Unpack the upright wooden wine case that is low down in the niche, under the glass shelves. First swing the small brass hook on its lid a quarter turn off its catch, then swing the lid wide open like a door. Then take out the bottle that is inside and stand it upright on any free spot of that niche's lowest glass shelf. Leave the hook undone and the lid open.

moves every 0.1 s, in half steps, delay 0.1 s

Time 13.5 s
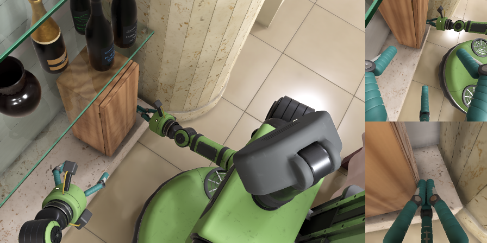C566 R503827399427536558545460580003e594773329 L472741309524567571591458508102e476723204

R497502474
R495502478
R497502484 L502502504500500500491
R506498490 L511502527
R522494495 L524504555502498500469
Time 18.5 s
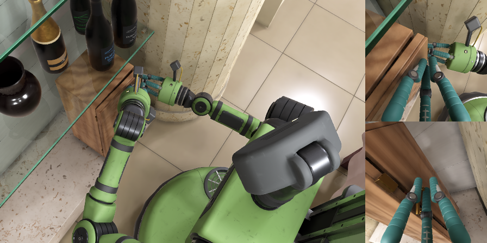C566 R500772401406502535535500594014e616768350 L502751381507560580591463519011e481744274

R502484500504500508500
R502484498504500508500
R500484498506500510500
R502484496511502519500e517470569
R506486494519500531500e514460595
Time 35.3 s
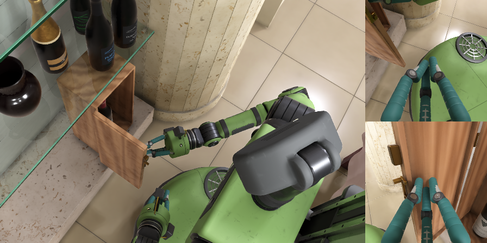C566 R504775336406499466471449581014e621754376 L524789312525559577589455506012e492742202

R403510438514496457500e398562451
R394510453516500459500e378558445
R391512467516502461500e367550438
R401510482516502465500e370532448
R418508492513502469500e385514465
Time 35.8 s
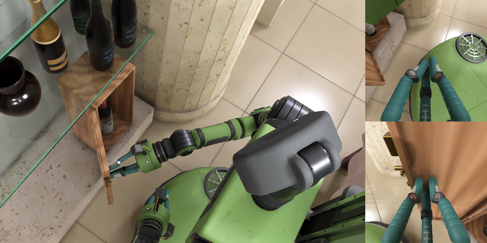C566 R482777323412532466454453575014e599767364 L524789312525559577589455506012e492742202

R450504498509502480500e427502485
R476502501e464498492
R496502500502500498500
hold
hold
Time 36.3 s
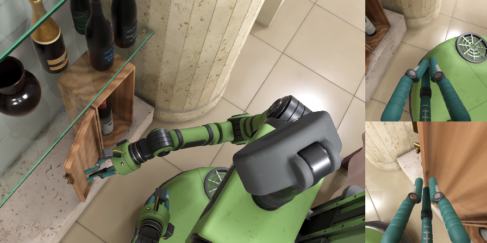C566 R471778321417546469448455573014e583769360 L524789312525559577589455506012e492742202

hold
hold
hold
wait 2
R513508519506508500500
R526518539512516501500
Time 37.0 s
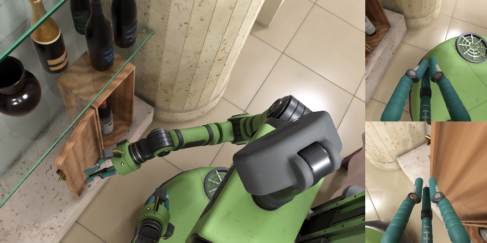C566 R471778321417546469448455573014e584769360 L524789312525559577589455506012e492742202

R541526560518526501500e566516459
R549528572522530501512e574514445
R551528580524534501500e575510443
R546524588526534501536e564504449
R534516596526534501500e547504440
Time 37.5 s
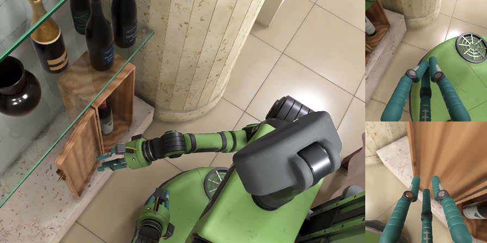C566 R480783334413549491461445574026e597771352 L524789312525559577589455506012e492742202

R525506605526534501534
R519500611524536503500
R517500615524536503500
R519502613524536501500e499504468
R521504609524536501500e495504468
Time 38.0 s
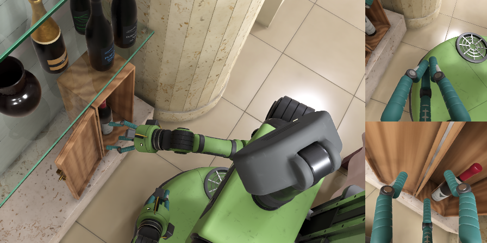C566 R486785358414546523482431570070e604772341 L524789312525559577589455506012e492742202

R522504595522532501500e494502458
R521506577518526501500e490502450
R514504547510516500500e492500460
hold
hold
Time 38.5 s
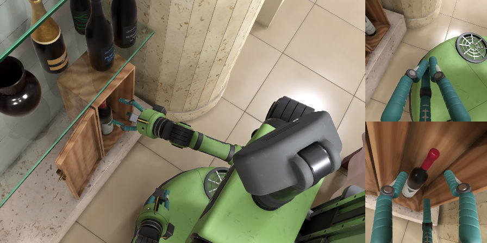C566 R491786378422540548497421561070e603772333 L524789312525559577589455506012e492742202

hold
hold
hold
R490502506
R477506513502500500500
R465508520
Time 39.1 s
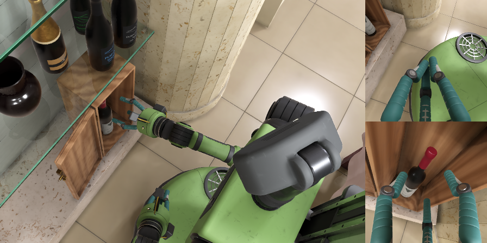C566 R490787378422540549497421561070e602772332 L524789312525559577589455506012e492742202

R457510524
R455510526
R453512526e457502526
R455512526e457500528
R455512526e457500526
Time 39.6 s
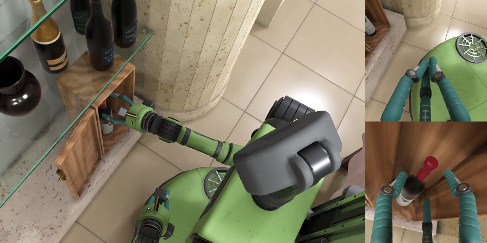C566 R481789384422539549498420560070e592773336 L524789312525559577589455506012e492742202

R461512522e461498520
R467510519
R479506511
hold
hold
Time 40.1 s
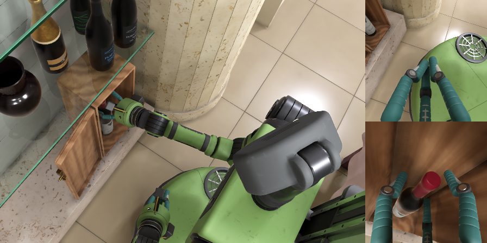C566 R473791388422539549498420560070e584773341 L524789312525559577589455506012e492742202

R502498500500500502460
R502498500500500502460
R500498500500500500460
R500500500500500500460
R500500500500500500466
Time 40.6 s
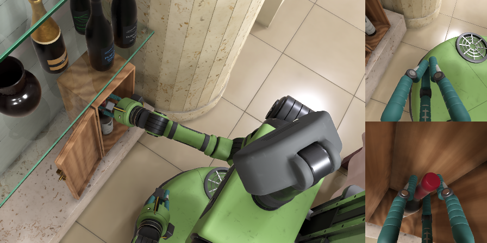C566 R473791388422539549498420560034e584773341 L524789312525559577589455506012e492742202

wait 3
R500498500
R500496500
R500494500
R500486500
R500480500 L500500500
R498478500
L500500500
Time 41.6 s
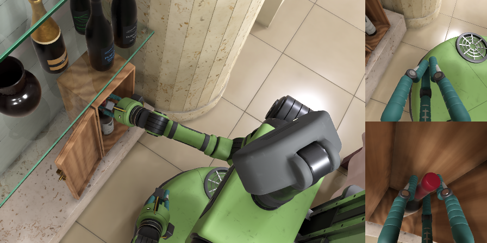C566 R473791388423540549497420561034e584773341 L524789312525559577589455506012e492742202

hold
R502490498
R502490498
hold
R502494498
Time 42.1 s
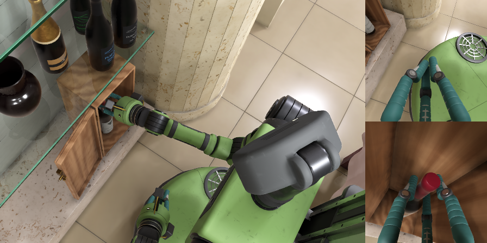C566 R473788388422539549498420560034e584773341 L524789312525559577589455506012e492742202

R515492489
R531492477
R550492464e549504474
R560494457e562502467
R566496453e568498461
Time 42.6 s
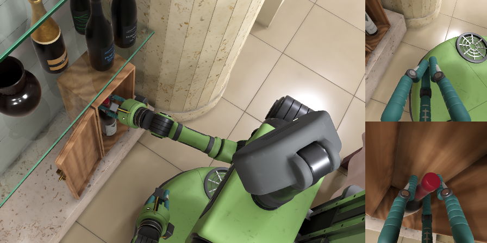C566 R477788385422539549498420560034e589773338 L524789312525559577589455506012e492742202

R566496453
R566494453500496502500
R560492451500492502500 L500500500
R544480452500478502500
R524466453500466502500e565486579
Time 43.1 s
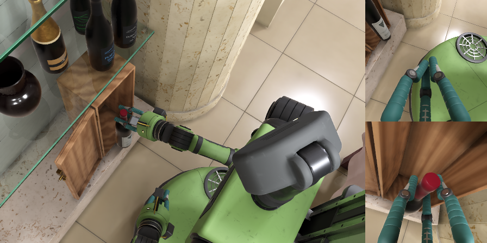C566 R492788374421540547496420560034e604772330 L524789312525559577589455506012e492742202

R502444454502456502500
R486428451502454502500
R470406447502454502500
R462392444500454502500e457480620
R457382442502456504500e433480611
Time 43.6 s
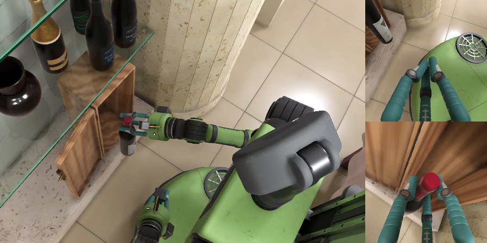C566 R493776363411540521478421557034e612769351 L524789312525559577589455506012e492742202

R456380446502460504500e416478594
R456378448502466504500e401480576
R458374452500470502500e389476563
R462372454500474504500e382470551
R466370456500476504500e378464541
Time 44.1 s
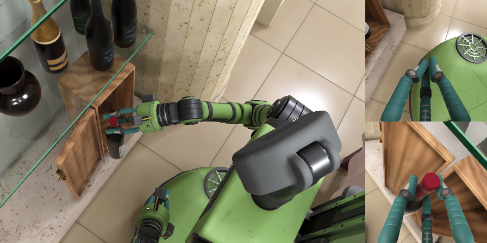C566 R483750351409541494462421548034e592764372 L524789312525559577589455506012e492743202

R472370461500480504500e378456533
R476368465500484504500e377444527
R481364471500488504500e379434523
R487362477500492504500e383424517
R493362488e391414515
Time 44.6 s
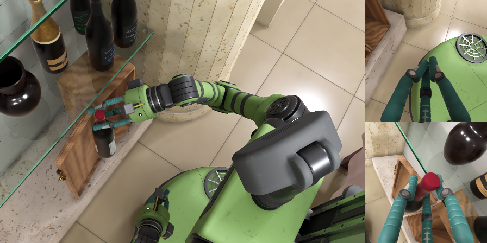C566 R477722342411540480455421542034e564753380 L524789312525559577589455506012e492742202

R496362498502502504500e401404516
R499362512502508504500
R499364526500514504500
R492372546500522504500
R481386565500526504500
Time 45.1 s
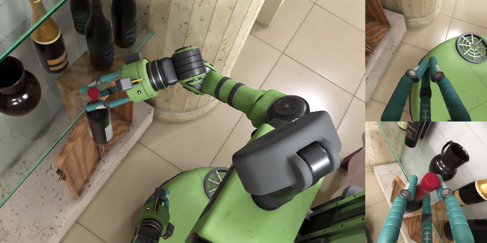C566 R476692343410541482456421542034e542730383 L524789312525559577589455506012e492742202

R462412580500530504500
R448440588500528504500
R440472579500522504500
R441492565500516502500
R448504548500510500500e506502506
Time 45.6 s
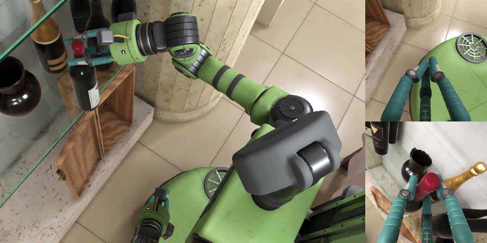C566 R467675360408539501466420550033e536715385 L524789312525559577589455506012e492742202

R456510536500506500500e506500506
R475518521500504500500
R492524508
R500524498
R502520498
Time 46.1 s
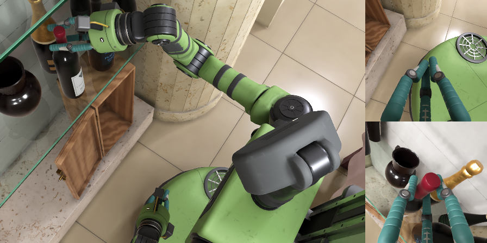C566 R458678367408539506469420552033e538716386 L524789312525559577589455506012e492742202

R502514500
R502516500
hold
hold
hold
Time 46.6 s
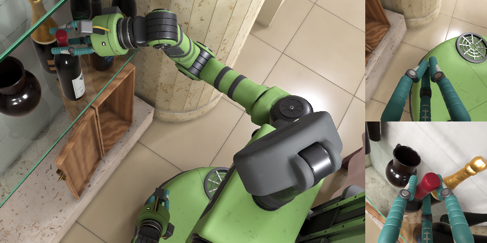C566 R459680367408538506470420552034e539719386 L524789312525559577589455506012e492742202

R500508498 L500500500500500498509
R500504498500500498510 L500500500500500498517
R500502498500500498506
hold
hold
R500502500500500498530 L500500500500500500507
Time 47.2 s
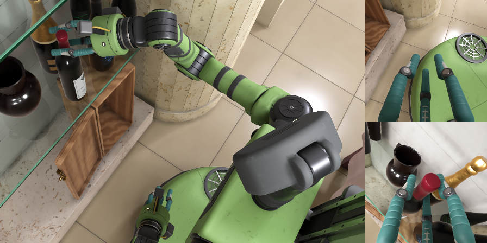C566 R459680367408539506470420552040e538718386 L524789312525559577589454506032e492742202

hold
hold
hold
R504500498 L500500500500500500508
R518498499
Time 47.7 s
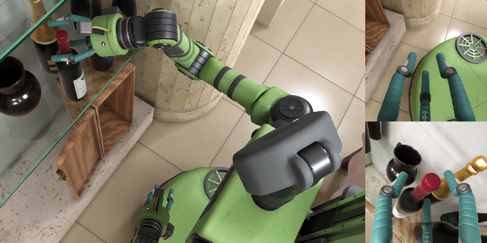C566 R459680367408539506469420552070e538718386 L524789312525559577589454506040e492742202

R536496498 L500500500500500500507
R556492496
R570492495 L500498500500500500508
R576490495
R576490495 L500500500500500500508
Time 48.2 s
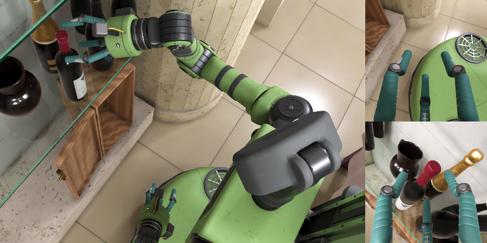C566 R468679366408539506469420552070e540719388 L524789312525559577589454506062e492742202

R568490497e517492519
R556492496e523486525
R536496498e519488521
L500500500
hold
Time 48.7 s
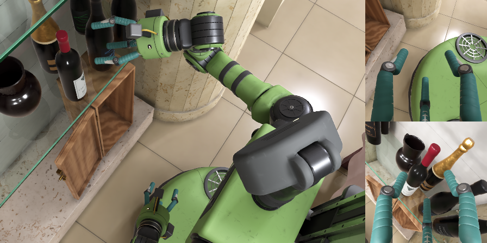C566 R482677365408539506469420552070e545717392 L524789312525559577589454506070e492742202

hold
hold
hold
hold
hold
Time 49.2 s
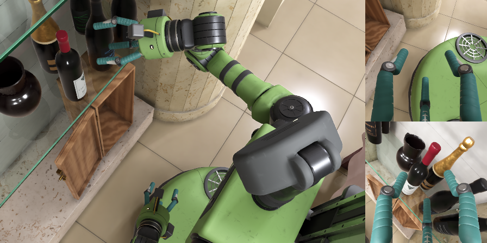C566 R483677365408540506469420552070e545717393 L524789312525559577589454506070e492742202

hold
hold
hold
hold
hold
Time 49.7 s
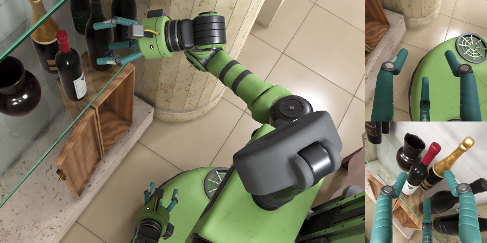C566 R483677365408540506469420552070e545717393 L524789312525559577589454506070e492742202

done
